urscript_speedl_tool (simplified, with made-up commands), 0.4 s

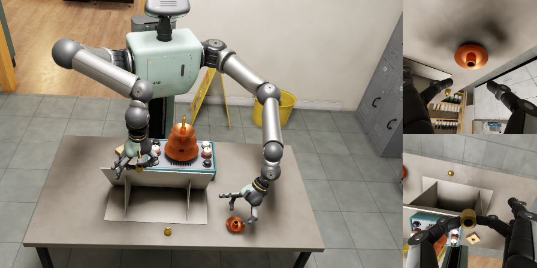R -135 942 892, 0 100 0, -96 0 -29, 21, tips 0 -22 128, 23 77 145, 0 16 131, -23 85 142. L 257 1169 883, -43 86 -27, 53 0 -85, 61, tips 0 40 137, 23 -102 129, 0 -38 139, -23 -102 130. Base. Camera 1245, 6 65 76, 100 -9 0

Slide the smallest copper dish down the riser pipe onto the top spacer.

right: speedl(in_tool([-0.193, -0.197, -0.034, 0.00, 0.00, 0.00]), a=5)
right: rq_move(243)
right: set_thumb([0.000, 0.000, 0.000])
right: set_index([0.000, 0.000, 0.000])
right: set_middle([0.000, 0.000, 0.000])
right: set_ring([0.000, 0.000, 0.000])
left: speedl(in_tool([0.000, 0.000, 0.000, 0.00, 0.00, 0.00]), a=5)
left: rq_move(132)
left: set_thumb([0.000, 0.000, 0.000])
left: set_index([0.000, 0.000, 0.000])
left: set_middle([0.000, 0.000, 0.000])
left: set_ring([0.000, 0.000, 0.000])
set_base([0.000, 0.000, 0.000])
